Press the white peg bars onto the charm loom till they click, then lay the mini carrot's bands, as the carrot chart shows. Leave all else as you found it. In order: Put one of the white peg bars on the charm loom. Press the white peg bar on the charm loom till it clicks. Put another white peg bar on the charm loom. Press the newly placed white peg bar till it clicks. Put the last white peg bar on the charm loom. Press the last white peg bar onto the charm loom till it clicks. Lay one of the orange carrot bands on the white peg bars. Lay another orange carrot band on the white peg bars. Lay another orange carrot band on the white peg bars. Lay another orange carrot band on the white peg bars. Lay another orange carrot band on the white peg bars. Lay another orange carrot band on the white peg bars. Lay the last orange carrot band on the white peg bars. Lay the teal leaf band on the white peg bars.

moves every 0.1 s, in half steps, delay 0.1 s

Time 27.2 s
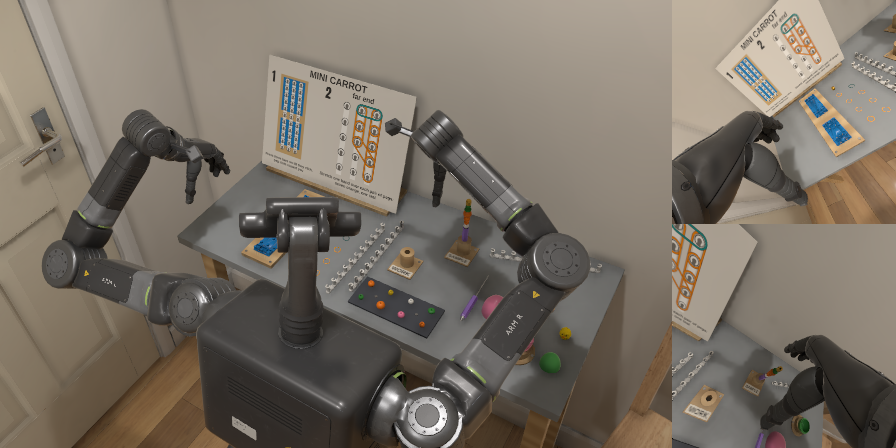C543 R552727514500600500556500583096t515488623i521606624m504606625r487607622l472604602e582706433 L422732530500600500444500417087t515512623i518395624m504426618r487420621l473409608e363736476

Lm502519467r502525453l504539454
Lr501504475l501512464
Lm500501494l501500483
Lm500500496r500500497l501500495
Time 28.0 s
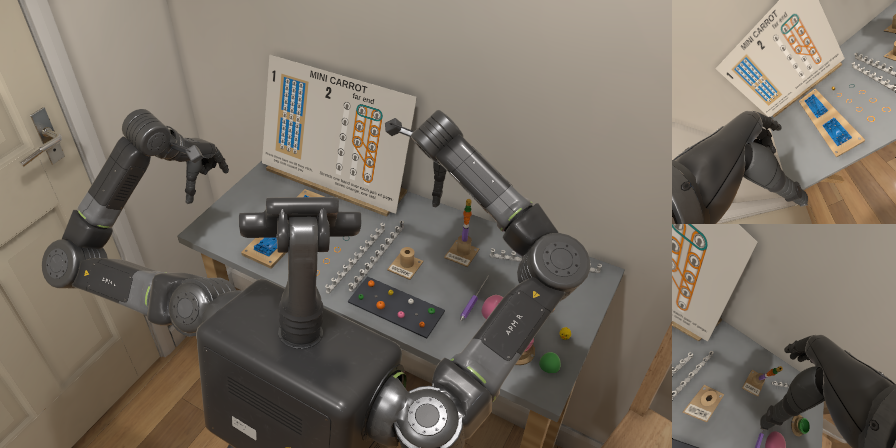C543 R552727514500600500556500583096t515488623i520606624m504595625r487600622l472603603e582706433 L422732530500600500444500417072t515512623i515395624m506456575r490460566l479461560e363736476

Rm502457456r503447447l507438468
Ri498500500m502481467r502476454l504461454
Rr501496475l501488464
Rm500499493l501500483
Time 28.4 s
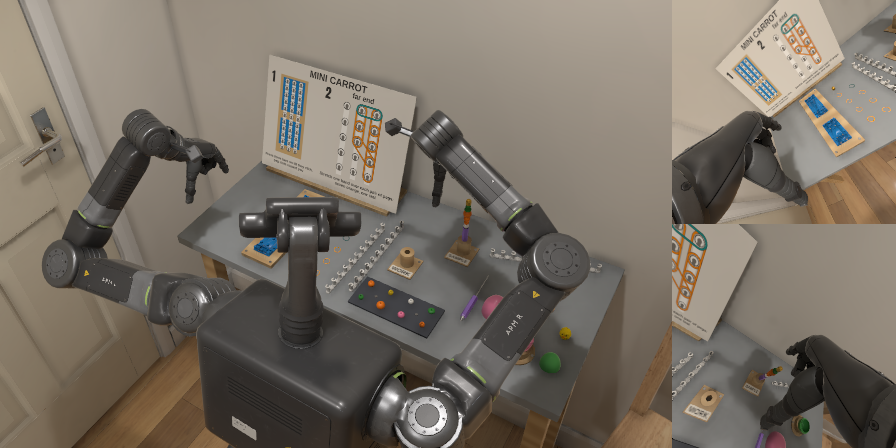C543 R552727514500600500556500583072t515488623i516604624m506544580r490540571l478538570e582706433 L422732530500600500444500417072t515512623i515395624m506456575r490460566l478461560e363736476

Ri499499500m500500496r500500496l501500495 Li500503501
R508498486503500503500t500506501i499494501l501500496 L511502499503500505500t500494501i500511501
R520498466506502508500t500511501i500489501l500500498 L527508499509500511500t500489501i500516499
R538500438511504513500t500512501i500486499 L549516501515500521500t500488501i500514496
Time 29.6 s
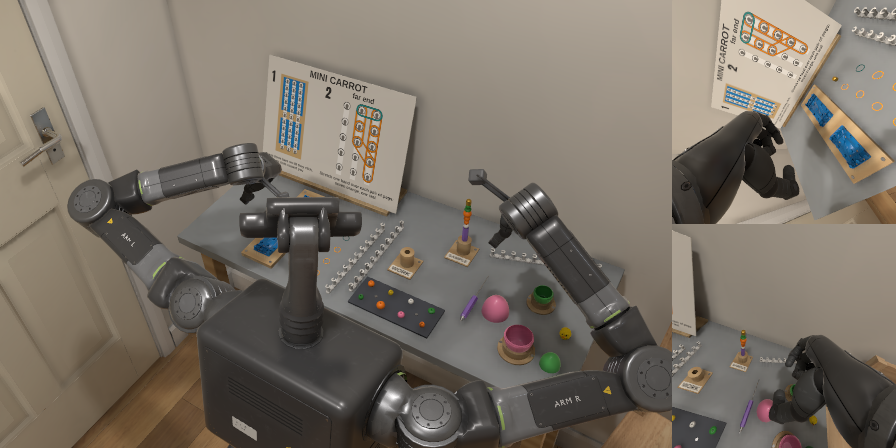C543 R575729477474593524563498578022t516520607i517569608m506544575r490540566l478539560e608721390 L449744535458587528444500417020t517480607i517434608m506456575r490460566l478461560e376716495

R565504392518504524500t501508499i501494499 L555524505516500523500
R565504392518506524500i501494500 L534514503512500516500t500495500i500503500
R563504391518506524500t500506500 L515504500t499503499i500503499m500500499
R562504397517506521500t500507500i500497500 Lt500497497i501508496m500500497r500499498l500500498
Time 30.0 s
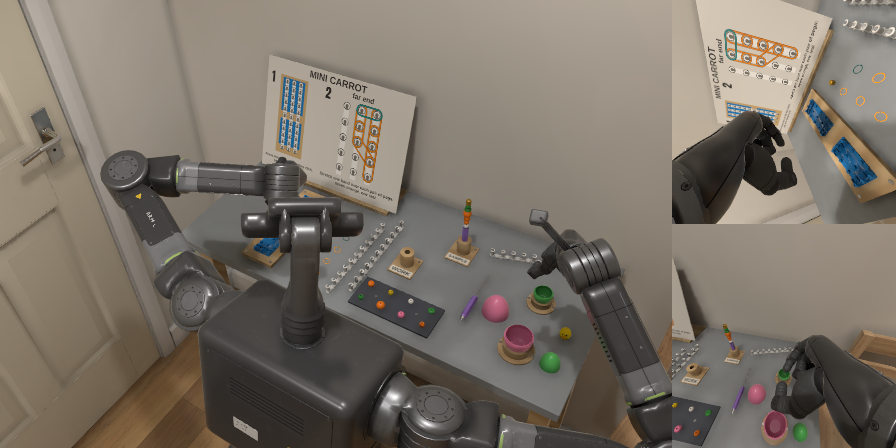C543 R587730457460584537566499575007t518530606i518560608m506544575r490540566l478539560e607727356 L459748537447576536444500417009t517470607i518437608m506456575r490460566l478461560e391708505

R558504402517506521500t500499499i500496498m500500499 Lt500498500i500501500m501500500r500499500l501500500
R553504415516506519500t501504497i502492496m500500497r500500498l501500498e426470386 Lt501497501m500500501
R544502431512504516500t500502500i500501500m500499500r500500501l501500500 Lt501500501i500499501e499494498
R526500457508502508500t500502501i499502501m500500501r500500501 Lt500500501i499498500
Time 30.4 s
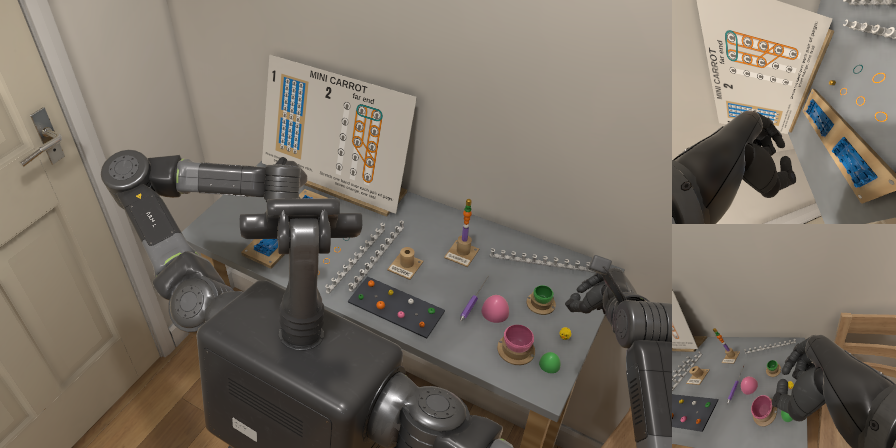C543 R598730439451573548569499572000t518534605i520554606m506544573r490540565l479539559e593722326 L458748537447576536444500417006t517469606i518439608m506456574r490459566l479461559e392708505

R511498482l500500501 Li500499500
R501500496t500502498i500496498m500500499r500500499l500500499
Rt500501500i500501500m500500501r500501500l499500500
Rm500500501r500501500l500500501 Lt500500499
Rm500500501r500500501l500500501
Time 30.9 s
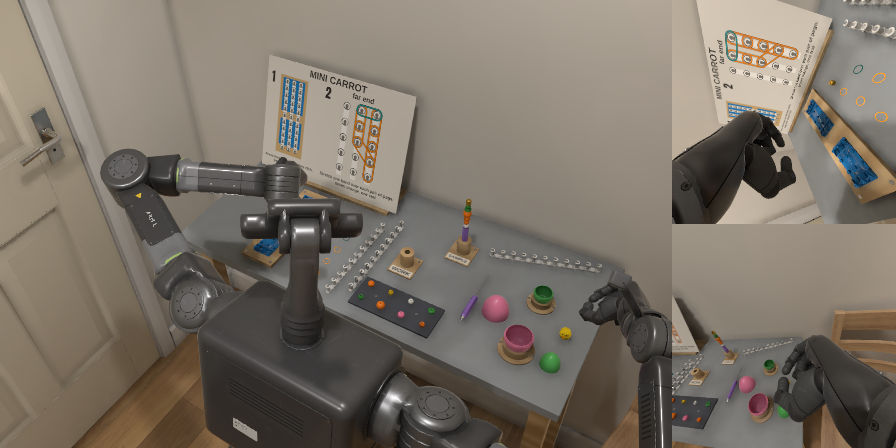C543 R601730435449571550569499572000t518536605i519555606m506543573r490540565l479539559e588720321 L458748537447577536444500417007t517469607i518438608m506456574r490459566l479461560e392707505

hold
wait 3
R498496499
L498498501
hold
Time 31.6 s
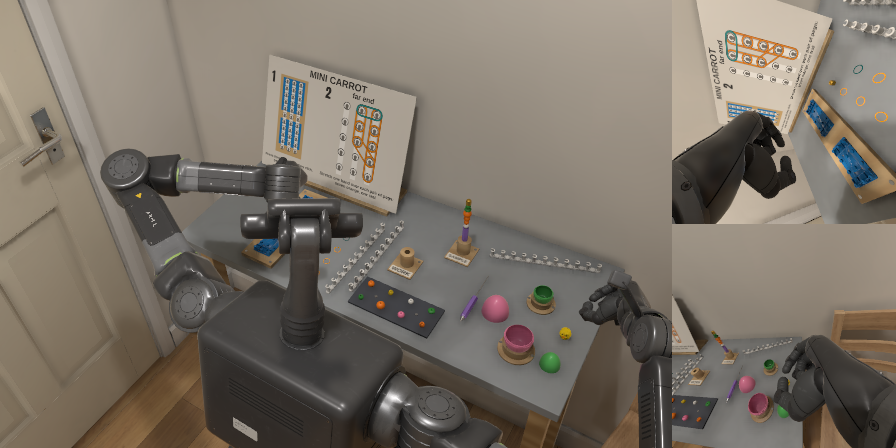C543 R601730435449571549570499572000t518536606i519558607m506543575r490540566l478539560e588720321 L458748537447576536444500417007t517469606i518438608m506456574r490459566l479461560e392707505

hold
hold
L512506495498494493500e513486504
L525514490495488486500e526478509
L541522486493482479500e541474516
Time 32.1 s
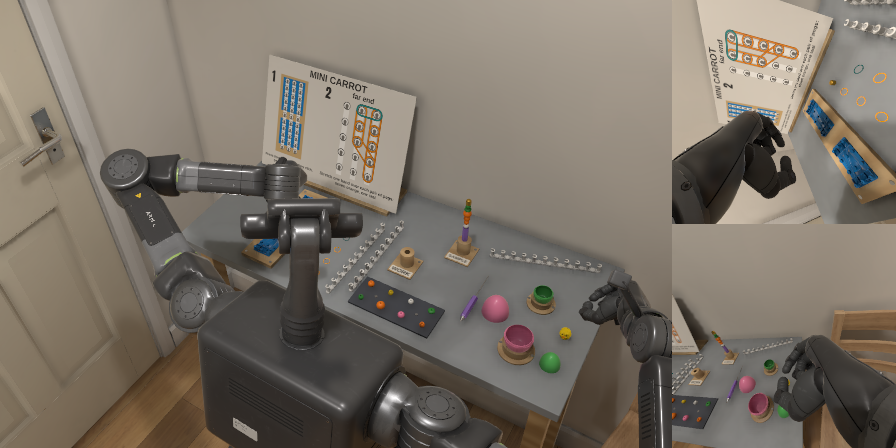C543 R601730435449571549569499572000t518536606i519558607m506543575r490540566l478539560e588720321 L459748537447577535445501416007t517469606i518438608m506456574r490459566l479461560e392706505

L548528482492478475500e547474517
L553532481492476471500e552476516
L555530480490474468500e552482516
L555530480490474468500e550480514
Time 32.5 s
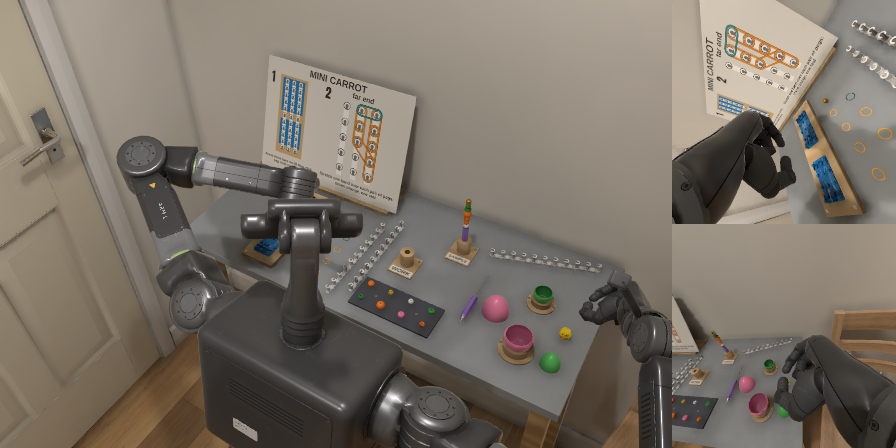C543 R601730435449571549569499572000t518536606i519558607m506543575r490540566l478539560e588720321 L468754533456587525458504409007t517469606i518438608m506456574r490459566l479461560e401701508

L555532480490474468500e548484513
L553534480492474469500
L553534480490474468500
L553532480490476470500
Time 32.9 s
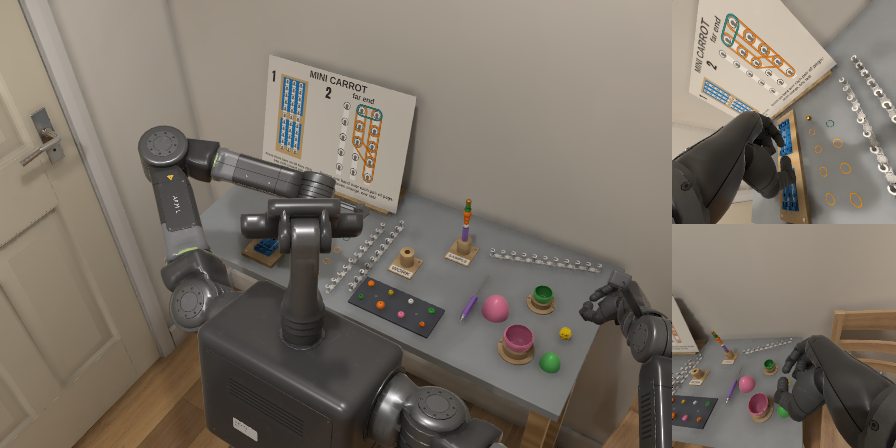C543 R601730435449571549570499572000t518536606i519558607m506543575r490540566l478539560e588720321 L480761529473595512476506403007t517469606i518438608m506456574r490459566l479461560e411698511

L553532481490476470500
L556534478492476471500
L554536478493478473500
L552534477495486482500e550520516
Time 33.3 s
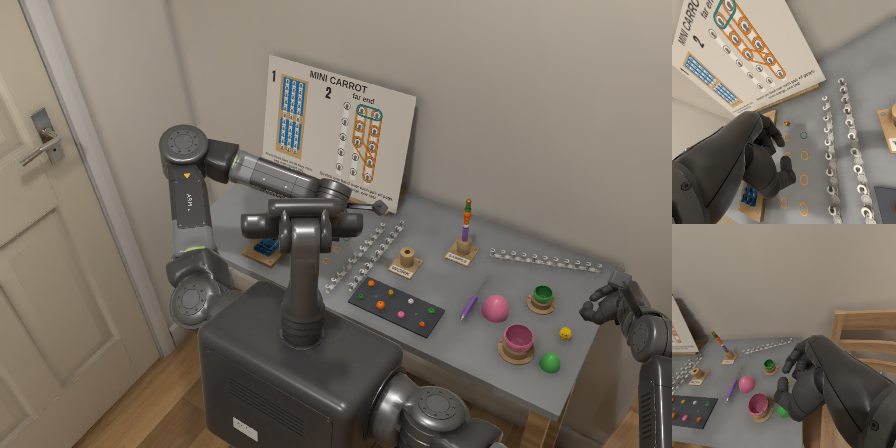C543 R601730435449571549570499572000t518536606i519558607m506543575r490540566l478539560e588720321 L492768524491600503494502400007t517469606i518438608m506456574r490459566l479461560e420700514

L544530483498492491500e546520513
L525516490
L509506496501500498500
hold
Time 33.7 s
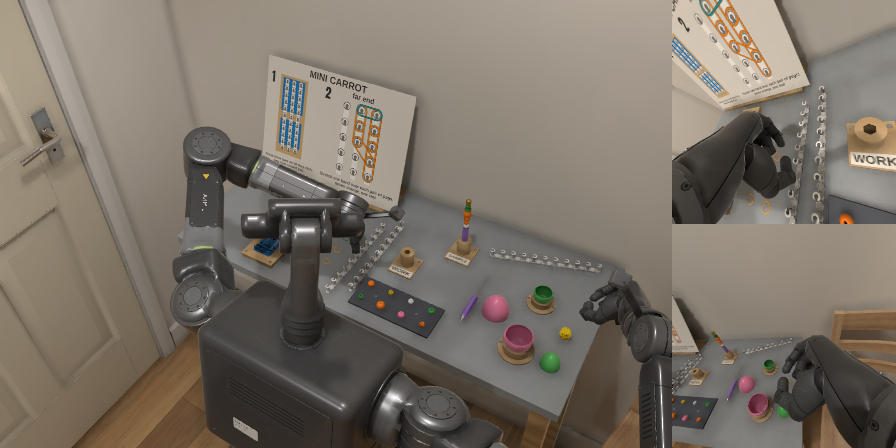C543 R601730435449571549570499572000t518536606i519558607m506543575r490540566l478539560e588720321 L502774521499600500501500400007t517469606i518438608m506456574r490459566l479461560e429704517

hold
hold
hold
L494512492
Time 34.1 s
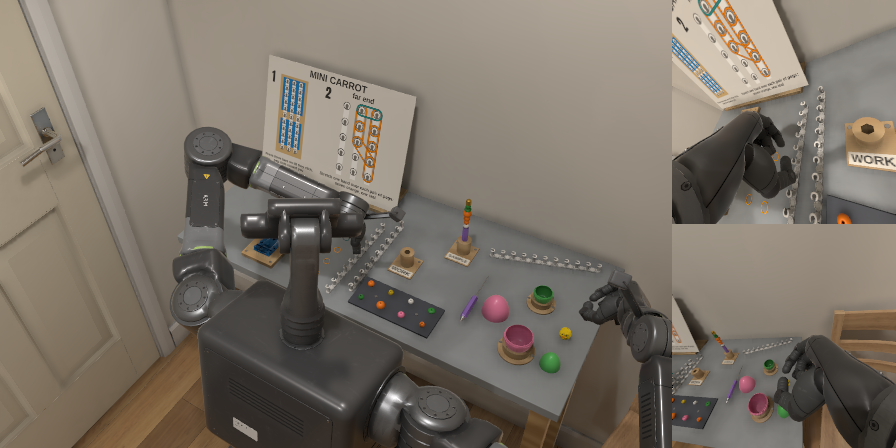C543 R601730435449571549569499572000t518536606i519558607m506543575r490540566l478539560e588720321 L502775521500600500501500400007t517469606i518438608m506456574r490459566l479461560e429704517

L489526487
L489530487
L494524492e506500502
L497520497e511494499
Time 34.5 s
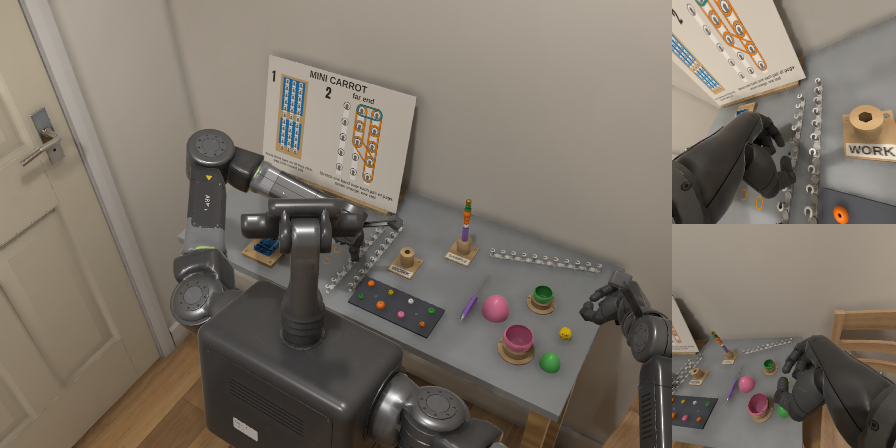C543 R601730435449571549569499572000t518536606i519558607m506543575r490540566l478539560e588720321 L501779519500600500501500400007t517469606i518438608m506456574r490459566l479461560e429706517

L498514499e509490498
L498508499e504492499
hold
hold
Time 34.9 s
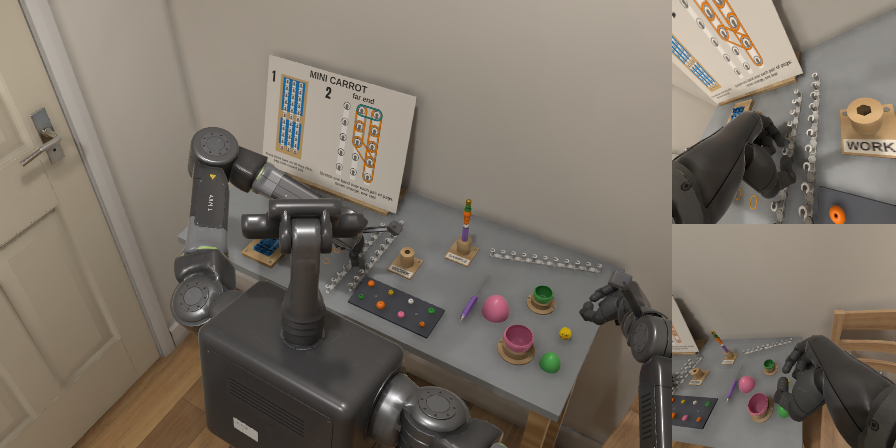C543 R601730435449571549569499572000t518536606i519558607m506543575r490540566l478539560e588720321 L501782519500600500501500400007t517469606i518438608m506456574r490459566l479461560e431704517

hold
Lt500498500i500502500
Lt500495500i500505500
hold
Li500505500
Li501505500
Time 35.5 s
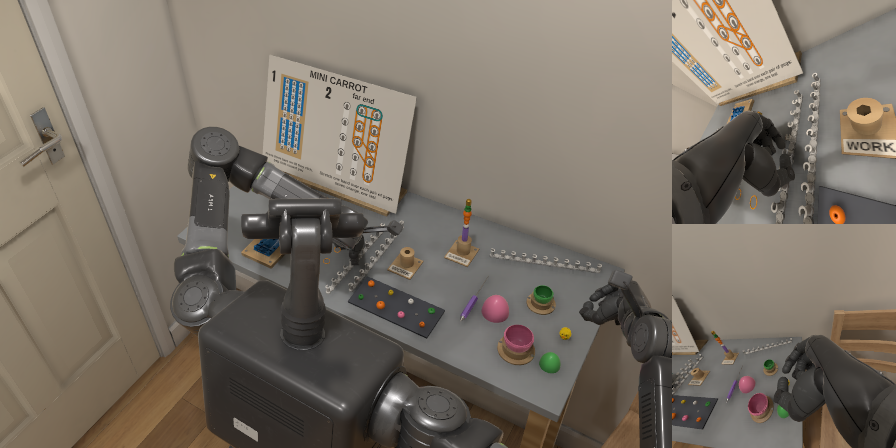C543 R601730435449571549570499572000t518536606i519558607m506543575r490540566l478539560e588720321 L501782519500600500501500400000t518465606i518442608m506456574r490459566l479461560e431704517

Lt500499500i501505500
Lt500501499i500502499
Lt500498498i500502498m500500498r500500498l500500498
Lm500500497r500500497
Lt501495498i501504498m500500497l500500497
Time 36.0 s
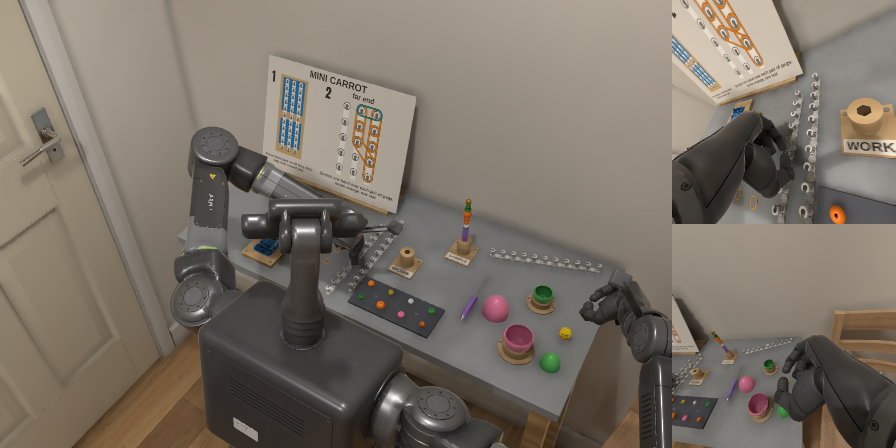C543 R601730435449571549570499572000t518536606i519558607m506543575r490540566l478539560e588720321 L501782519500600500501500400000t517465606i519445608m506456574r490459566l479461559e431704517

Lt501494498i501505498m500500497r500500497
Lm500500497r500500497l500500498
Lt501493497i501506497m500500497l501499498
Li501507497m500500497r500500497l501499498
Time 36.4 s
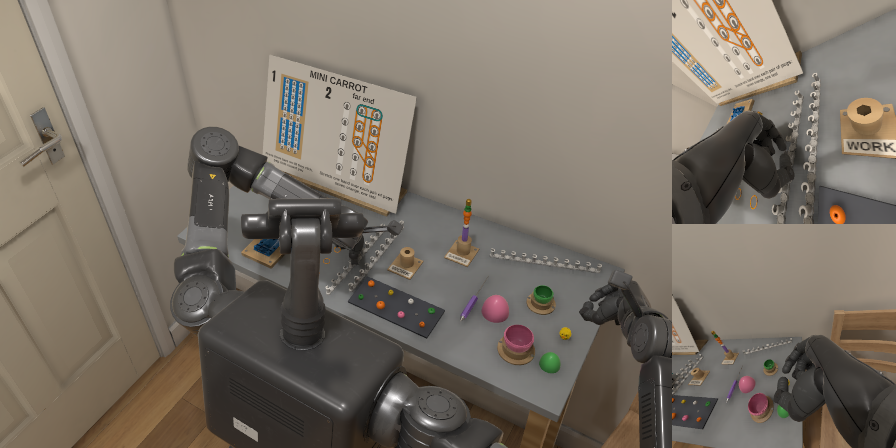C543 R601730435449571549569499572000t518536606i519558607m506543575r490540566l478539560e588720321 L501782519500600500501500400000t518465606i519444608m506456570r490460562l479461556e431704517

Lt501492496i501507496m500500497l501499498
hold
Li501508496m500500497r500499497l500500498
hold
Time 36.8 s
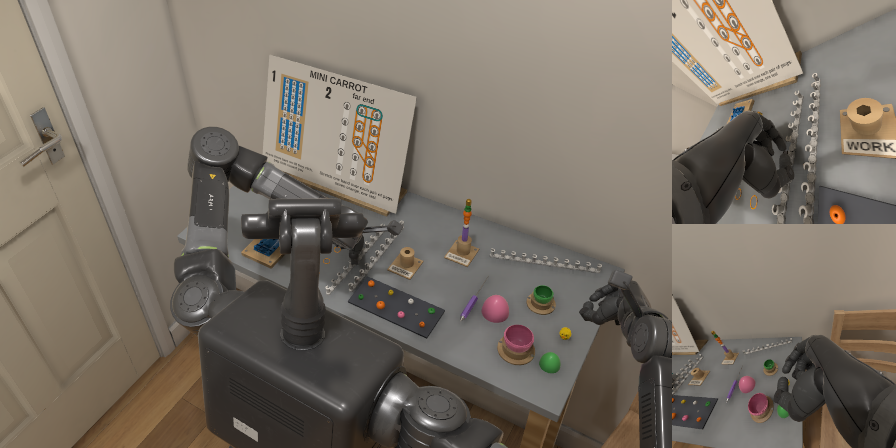C543 R601730435449571549569499572000t518536606i519558607m506543575r490540566l478539560e588720321 L501782519500600500501500400000t517465606i519445608m506456566r490459559l479460554e431704517

hold
L498482499t501491496m500499498r500499498l500499499
L496462501
L488446507
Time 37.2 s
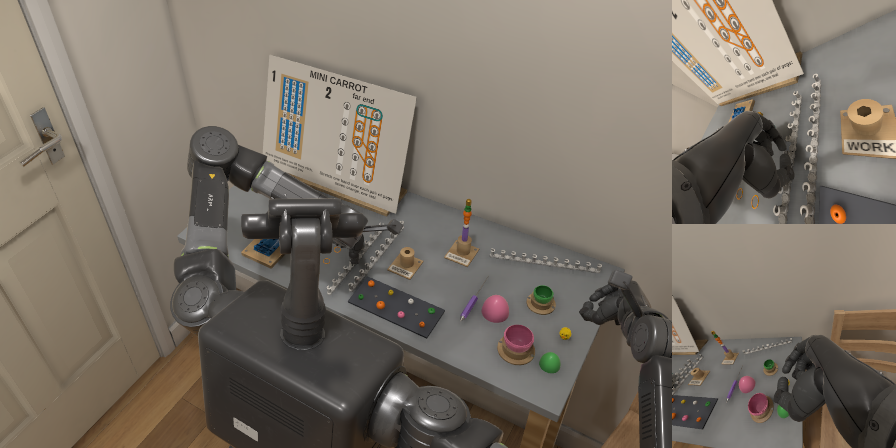C543 R601730435449571549569500572000t518536606i519558607m506543575r490540566l478539560e588720321 L501780519500600500501500400000t518465607i519445608m506456563r490458557l479459552e431704517

L478442513500502500500
L467444520500510500500
L464450523500522500500
L467470520500532500500
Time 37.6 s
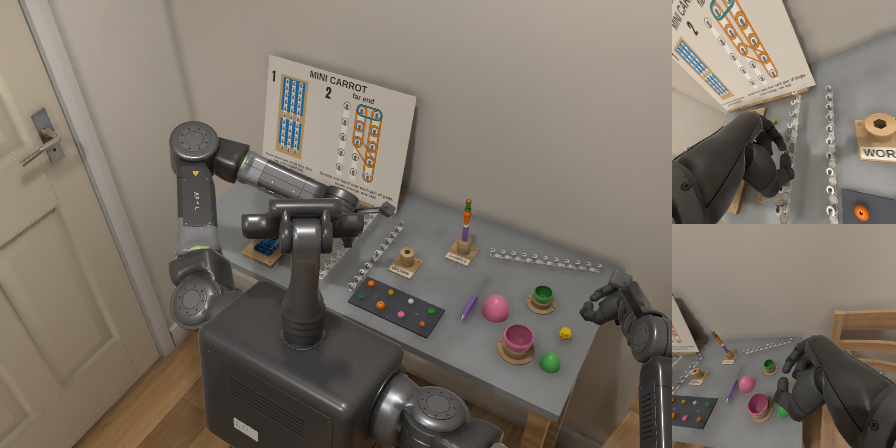C543 R601730435449571549569499572000t518536606i519558607m506543575r490540566l478539560e588720321 L496769521500600500496500400000t518465607i519445608m506455563r490458556l478459551e423698514

L475486516500538500500e428520488
L480498511500542500500
L482498512500542500500
L483500510500542500500
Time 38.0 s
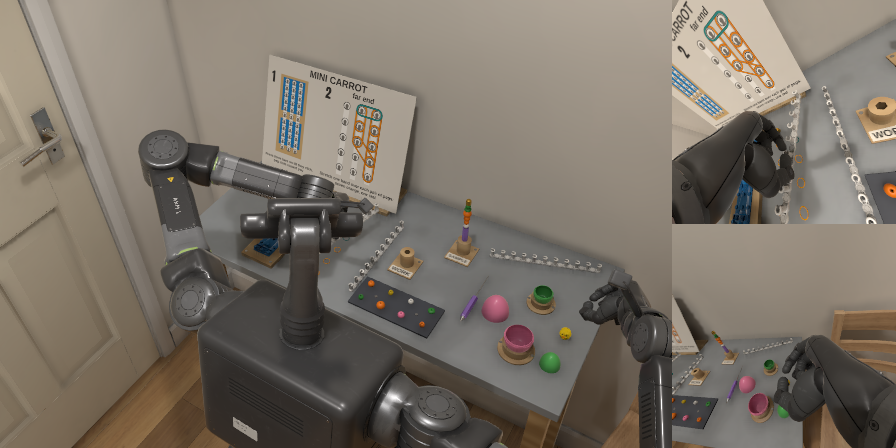C543 R601730435449571549569499572000t518536606i519558607m506543575r490540566l478539560e588720321 L492767525500600500470500404000t518465607i519445608m506455563r490458556l478459551e409701512

L483498510500542500500
L483498510500542500500
L482498512501542498500
L482498512501542498500
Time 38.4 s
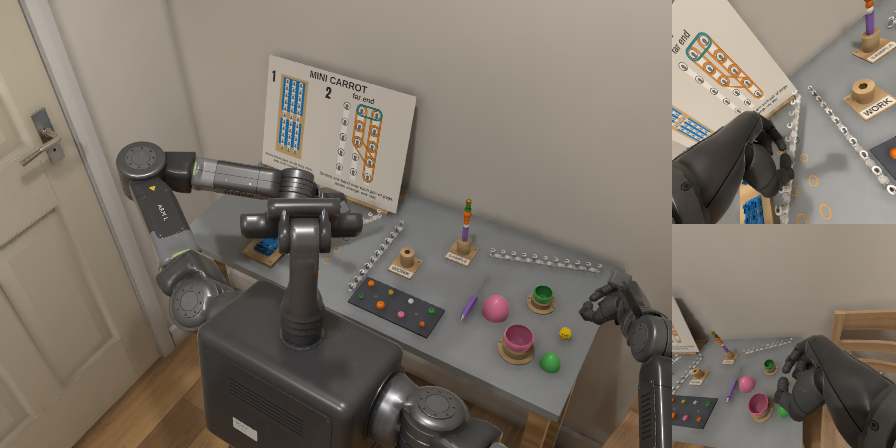C543 R601730435449571549569499572000t518536606i519558607m506543575r490540566l478539560e588720321 L489767527499600500444500417000t518465607i519445608m506455563r490458556l478459551e398705508

L482498512500542500500
L482498512500542500500e466524482
R498498499 L483500510500542500500e469528485
L483500510500542500500
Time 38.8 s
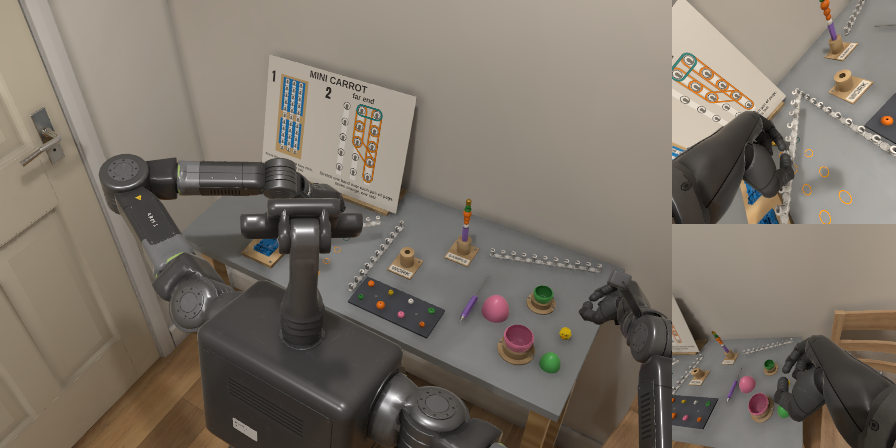C543 R601730435449571549569499572000t518536606i519558607m506543575r490540566l478539560e588720321 L486767529500600501423500436000t518465607i519445608m506455563r490458556l478459551e389709504

L484496512500542500500
L482500512500542500500
L483500510500542500500
L483500510500542500500
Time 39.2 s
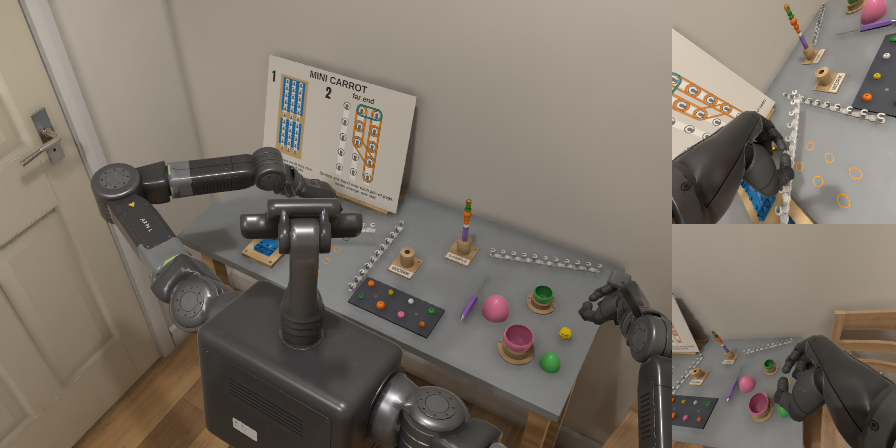C543 R601730435450571549570499572000t518536606i519558607m506543575r490540566l478539560e588720321 L482767531500600500408500461000t518465607i519445608m506455563r490458556l478459551e385713502

L485498510500542500500
L484498512500542500500
L482498512500542500500
L483498510500542500500
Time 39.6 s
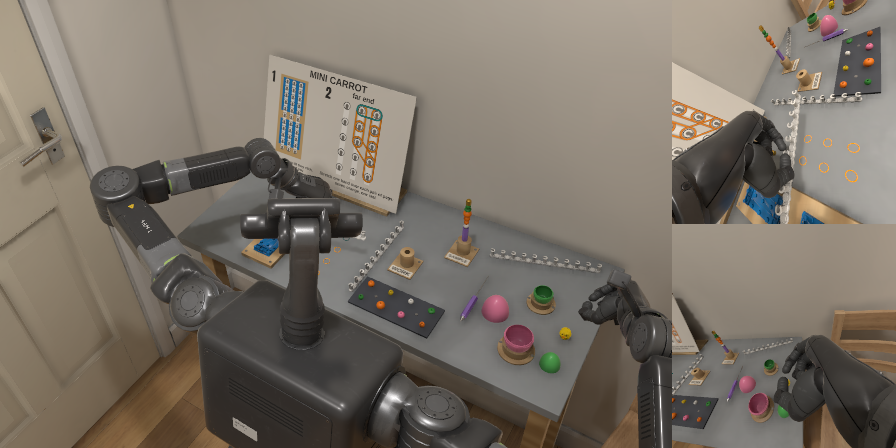C543 R601730435449571549569499572000t518536606i519558607m506543575r490540566l478539560e588720321 L479767533500600500401500488000t518465607i519445608m506455563r490458556l478459551e384714502

L485498510500542500500
L485498510500542500500e518486509
L485500510500542500500e522484512
L483498510500542500500e522486512
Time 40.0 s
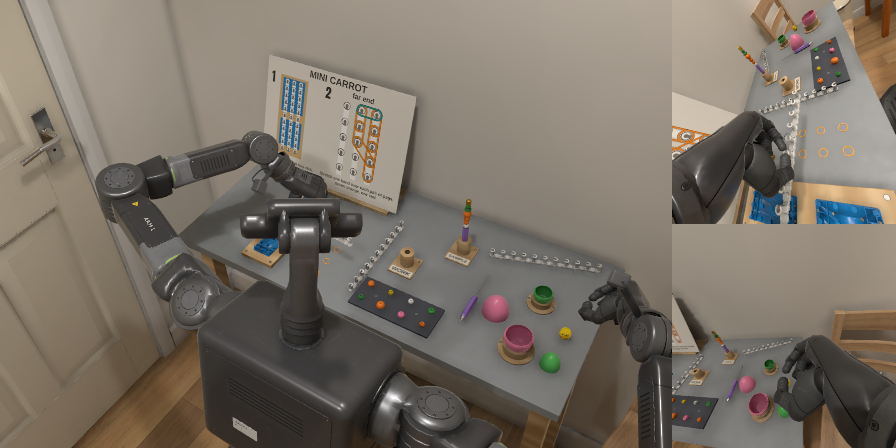C543 R601730435450571549570499572000t518536606i519558607m506543575r490540566l478539560e588720321 L476767535500600500401500517000t518465607i519445608m506455563r490458556l478459551e386714503

L483500510500544500500
L482498512500542500500
L484498512500542500500
L485498510500542500500
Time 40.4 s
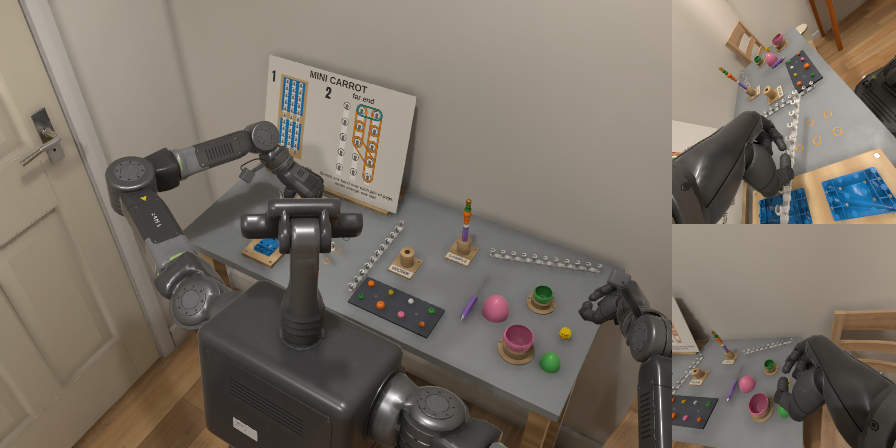C543 R601730435449571549569499572000t518536606i519558607m506543575r490540566l478539560e588720321 L473767538501600500410501545000t518465607i519445608m506455563r490458556l478459551e391712506

L485498510500542500500
L483500510500542500500
L483498510500542500500
L483498510499542502500
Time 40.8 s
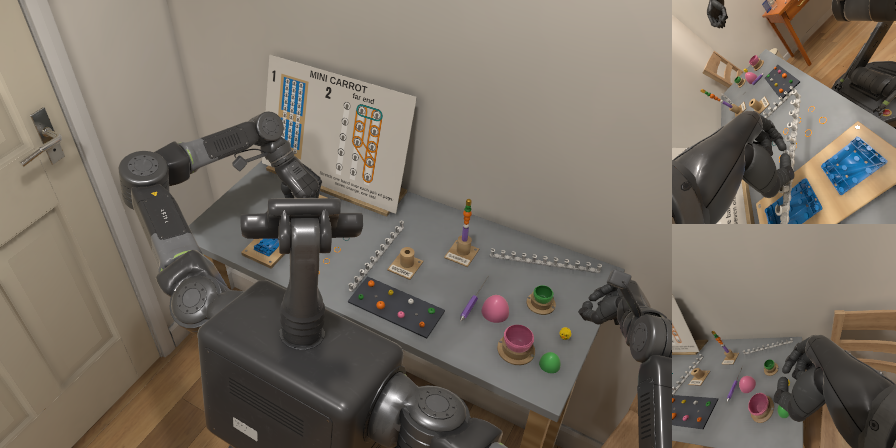C543 R601730435450571549570499572000t518536606i519558607m506543575r490540566l478539560e588720321 L470767540501600500427501569000t518465607i519445608m506455563r490458556l478459551e396711509

L485498510501540502500e537486516
L485500510502542501500e536486512
L483498510500542500500
L483500510500542500500
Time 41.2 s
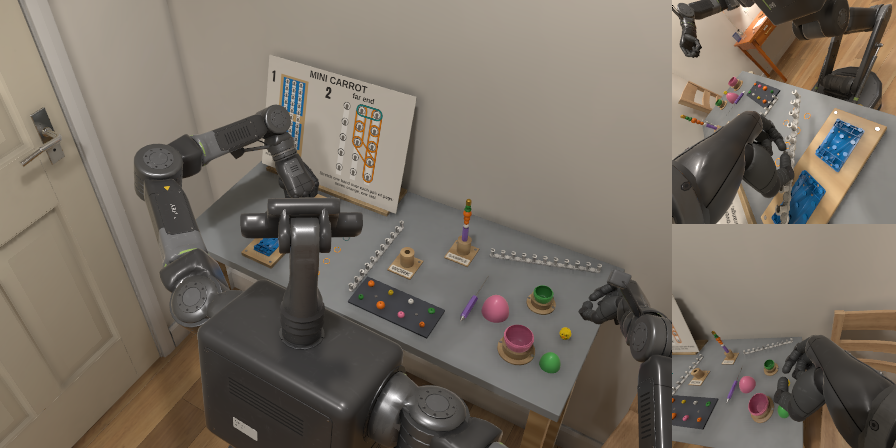C543 R601730435450571549570499572000t518536606i519558607m506543575r490540566l478539560e588720321 L467767542501600500450500586000t518465607i519445608m506455563r490458556l478459551e403709512

L483498510500542500500e537484510
L483496510500542500500
L483498510499542502500e537482508
L477508514499540502500e533490507
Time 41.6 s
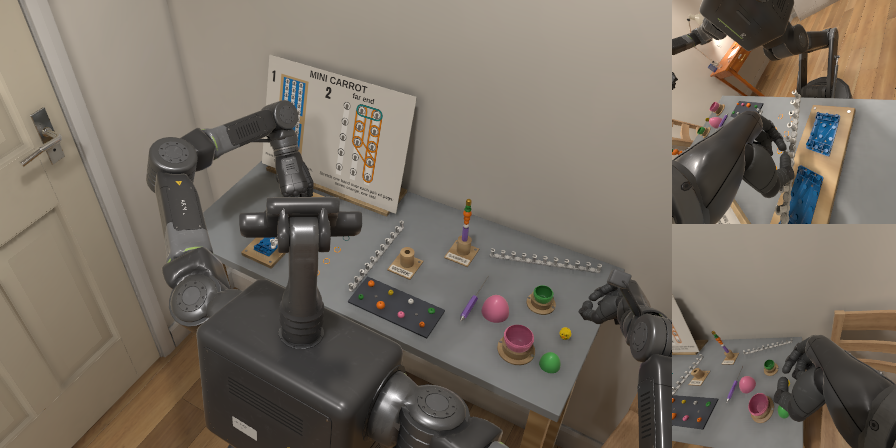C543 R601730435450571549570499572000t518536606i519558607m506543575r490540566l478539560e588720321 L464767544501600500477501597000t518465607i519445608m506455563r490458556l478459551e410707514

L472516519502534501500e524496504
L467526522502522501500
L466532519
L475524514
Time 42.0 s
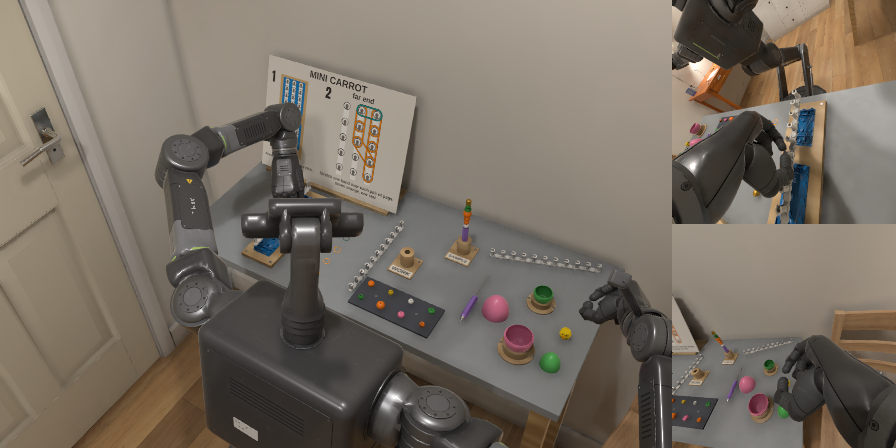C543 R601730435449571549570499572000t518536606i519558607m506543575r490540566l478539560e588720321 L458771548500600500497500600000t518465607i519445608m506455563r490458556l478459551e415707515

hold
L498500499
hold
hold
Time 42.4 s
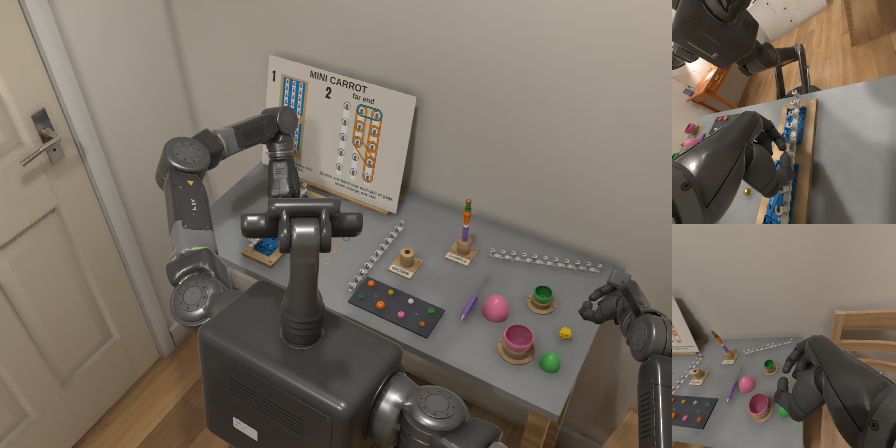C543 R601730435449571549570499572000t518536606i519558607m506543575r490540566l478539560e588720321 L456773549500600500497500600000t518465607i519445608m506455563r490458556l478459551e415709516

hold
hold
hold
L501496498
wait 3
L501508498504506499500
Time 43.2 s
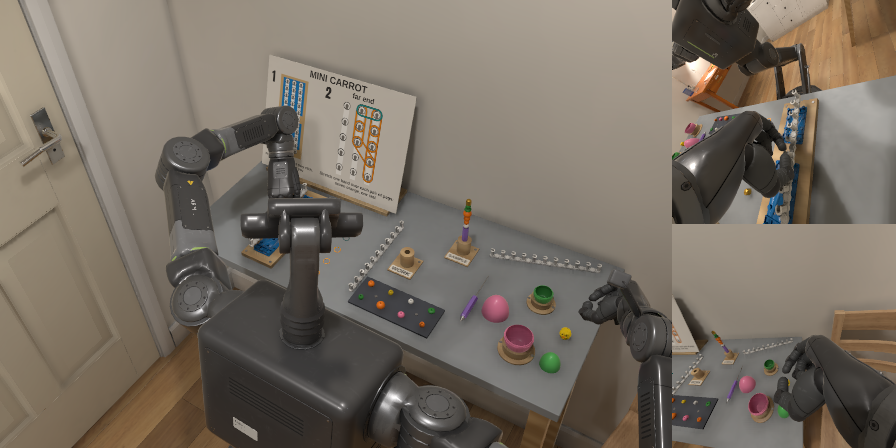C543 R601730435449571549569499572000t518536606i519558607m506543575r490540566l478539560e588720321 L456773549500600500497500600000t518465607i519445608m506455563r490458556l478459551e415708516

L502514499511510499500
L502512499
hold
hold
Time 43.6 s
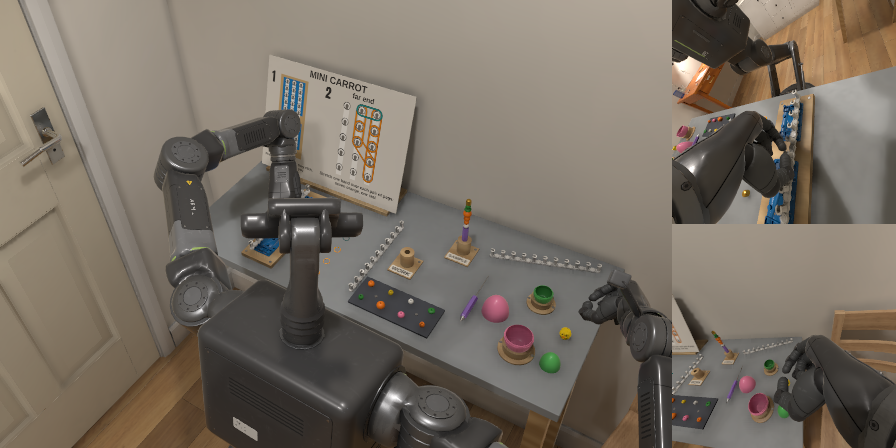C543 R601730435449571549569499572000t518536606i519558607m506543575r490540566l478539560e588720321 L457775550501600505501495600000t518465607i519445608m506455563r490458556l478459551e414708515

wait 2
L498500499501500502500
L498504499
L498504499
L498504499500498500500
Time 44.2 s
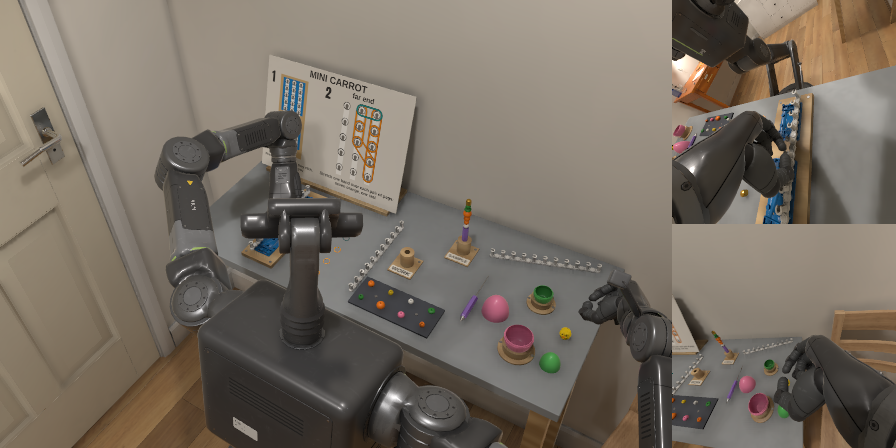C543 R601730435449571549569499572000t518536606i519558607m506543575r490540566l478539560e588720321 L457776550499600505501495600000t518465607i519445608m506455563r490458556l478459551e415708515

hold
L496500499
L497498497
Lt502491494i502507496r499499499l500499499
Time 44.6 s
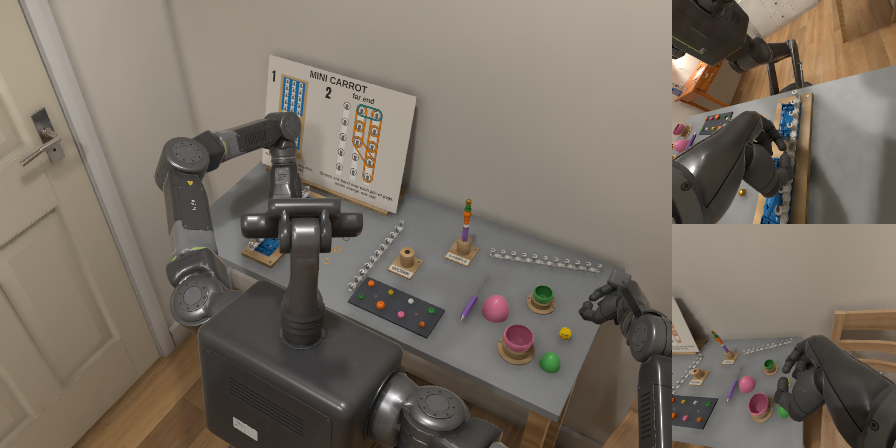C543 R601730435449571549569499572000t518536606i519558607m506543575r490540566l478539560e588720321 L457777550499600505500495600000t518465607i519445608m506455563r490458556l478459551e415709516

L499498496
L501500496
hold
L498498499
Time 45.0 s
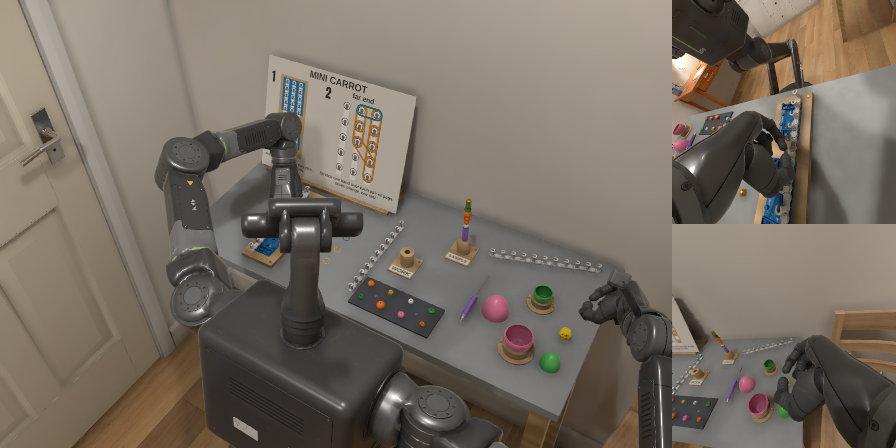C543 R601730435449571549570499572000t518536606i519558607m506543575r490540566l478539560e588720321 L457777550499600505500495600000t519465607i520445608m506455563r490457555l478458551e415709515

hold
L498500501
L498500499
L496500499
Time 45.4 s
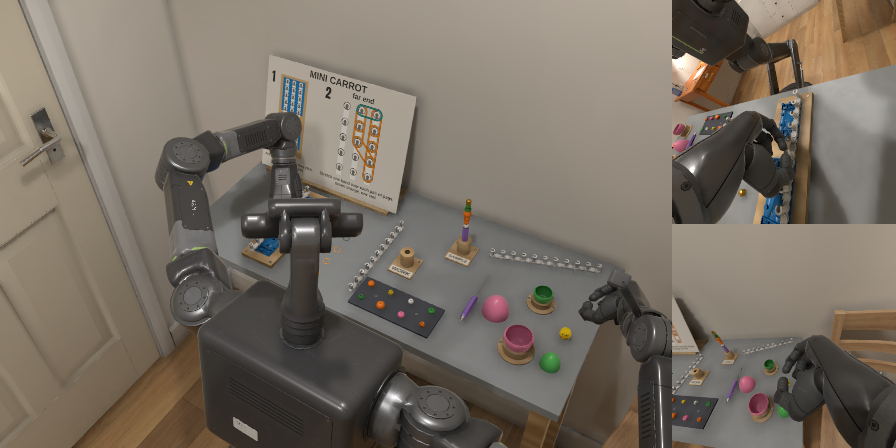C543 R601730435449571549570499572000t518536606i519558607m506543575r490540566l478539560e588720321 L457777550499600505500495600000t519465606i520445608m506455563r490457555l478458551e415709516

hold
L499502498
L499502498
hold
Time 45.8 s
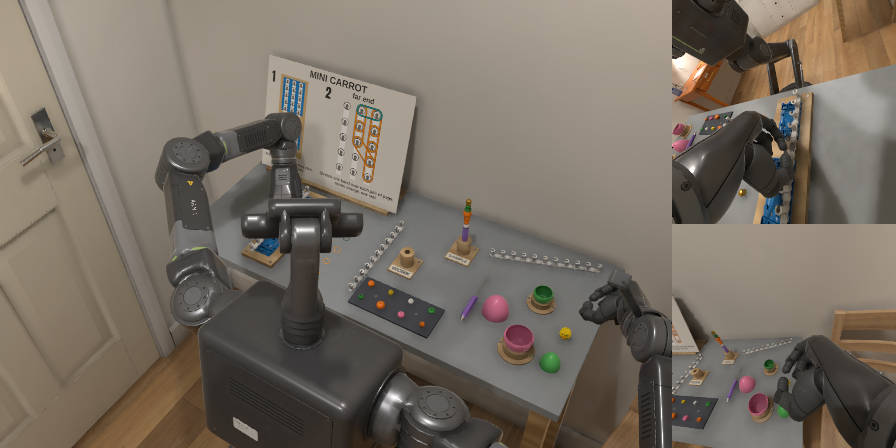C543 R601730435449571549570499572000t518536606i519558607m506543575r490540566l478539560e588720321 L457777550499600505500495600000t519465606i520445608m506455563r490457555l478458551e415709516

hold
Lt500495498i500503499
L496498499t500500501i500501500
Lt500501500i500499500
L498498499t500502500i500498500
